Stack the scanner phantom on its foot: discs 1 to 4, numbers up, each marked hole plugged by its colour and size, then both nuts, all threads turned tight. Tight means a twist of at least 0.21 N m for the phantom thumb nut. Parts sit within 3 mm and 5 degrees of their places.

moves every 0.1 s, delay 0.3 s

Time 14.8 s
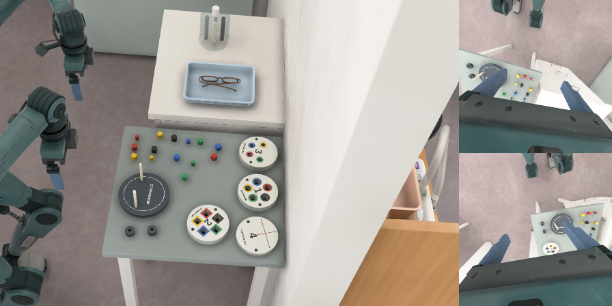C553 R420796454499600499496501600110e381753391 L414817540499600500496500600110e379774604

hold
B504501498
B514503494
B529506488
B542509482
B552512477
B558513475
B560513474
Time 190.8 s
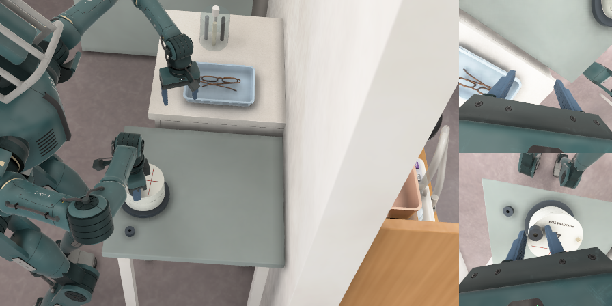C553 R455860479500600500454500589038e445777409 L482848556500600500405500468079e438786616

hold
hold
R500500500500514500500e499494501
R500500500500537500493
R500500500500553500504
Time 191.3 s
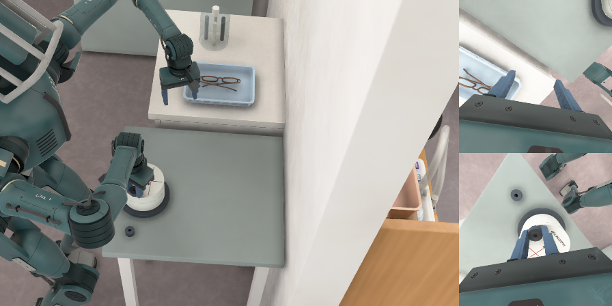C553 R455860479500600500415500553026e445780408 L482848556500600500405500468079e438786616

R500500500500558500500e499492503
R500500500500558500500
R500500500501559500500
R500500500501559500500e498491503
R500500500501560500500
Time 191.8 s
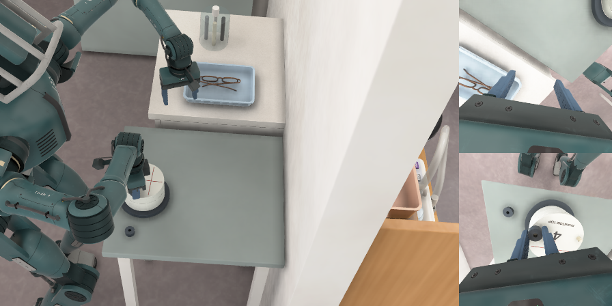C553 R455860479500600500478500597026e445777409 L482848556500600500405500468079e438786616

R500500501501559500500
R500500501501560500500e498491504
R500500501501559500500
R501500501501559500500e497489505
R501500501501559500500
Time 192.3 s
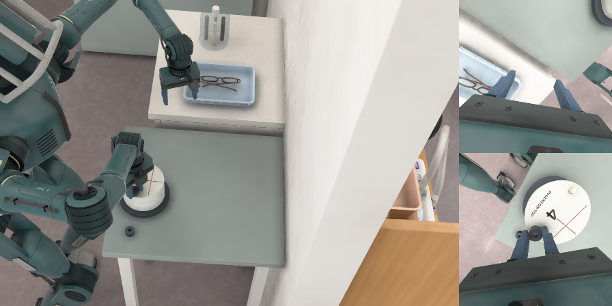C553 R455860478500600499576501565026e444773411 L482848556500600500405500468079e438786616

R501500501501559499500
R501500501501559499500e497490506
R501500501501559499500
R501500501501559499500e495486508
R501500501501559499500
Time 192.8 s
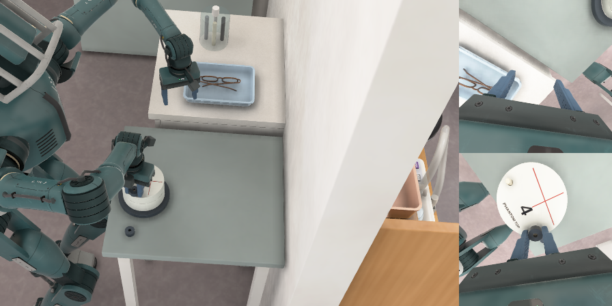C553 R455860478499600499593500462026e443768415 L482848556500600500405500468079e438786616

R501500501501559499500
R502500501501559499500e494484512
R502500501501559499500
R502500501501559499500
R502500501501559499500
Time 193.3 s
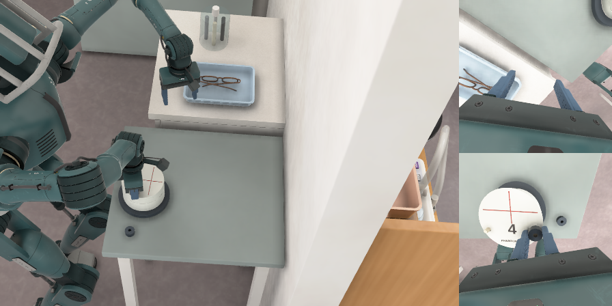C553 R455860478499600499509499400026e441761419 L482848556500600500405500468079e438787616

R501500501501559499500
R502500501501546499500
R501500501501524499500
hold
hold
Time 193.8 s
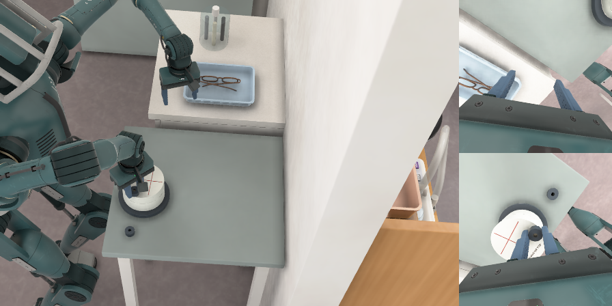C553 R455860478499600500417499444026e438753427 L482848556500600500405500468079e438786616

R501500500500499499512
hold
R501500500
hold
R500500500501496500500
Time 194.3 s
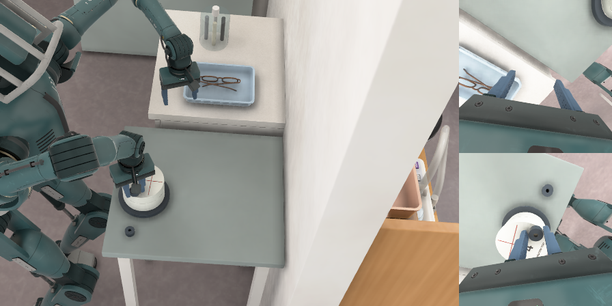C553 R455860479500600499411499454036e437751429 L482848556500600500405500468079e438786616

R499500500500476500500
R499500500500454500500
R500500500500443500500
R501500499500441500500e507514486
R501500500499441499500
